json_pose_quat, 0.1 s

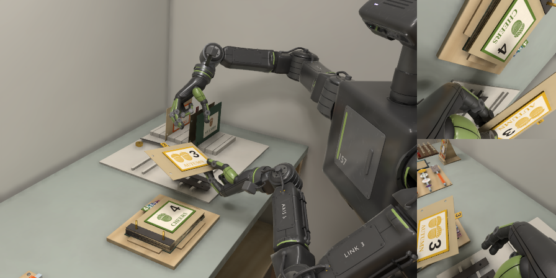R 379 -420 1031, -19 61 -77, 98 8 -18, 60, tips 15 9 125, 24 84 126, 6 84 125, -10 41 63, -22 39 57. L 357 -254 974, 55 -78 28, -31 11 94, 0, tips 15 -38 124, 24 -53 126, 7 -53 125, -10 -43 57, -22 -42 52. Base. Camera 567 738 1528, -18 -89 -42, -98 17 7
{"right": {"position": [0.379, -0.420, 1.031], "rotation": [0.298, -0.659, -0.672, -0.161], "gripper": 0.060, "thumb": [0.015, 0.009, 0.125], "index": [0.024, 0.084, 0.126], "middle": [0.006, 0.084, 0.125], "ring": [-0.010, 0.041, 0.063], "little": [-0.022, 0.039, 0.057]}, "left": {"position": [0.357, -0.254, 0.974], "rotation": [0.735, 0.588, 0.128, 0.312], "gripper": 0.000, "thumb": [0.015, -0.038, 0.124], "index": [0.024, -0.053, 0.126], "middle": [0.007, -0.053, 0.125], "ring": [-0.010, -0.043, 0.057], "little": [-0.022, -0.042, 0.052]}, "base": [0.000, 0.000, 0.000]}

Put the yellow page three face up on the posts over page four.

{"right": {"position": [0.386, -0.409, 1.014], "rotation": [0.229, -0.592, -0.763, -0.123], "middle": [0.006, 0.085, 0.125], "ring": [-0.010, 0.041, 0.065], "little": [-0.021, 0.039, 0.059]}, "left": {"position": [0.369, -0.234, 0.978], "rotation": [0.704, 0.601, 0.242, 0.293], "thumb": [0.015, -0.046, 0.122], "index": [0.023, -0.049, 0.124], "middle": [0.006, -0.049, 0.123], "ring": [-0.011, -0.043, 0.057], "little": [-0.021, -0.041, 0.052]}}
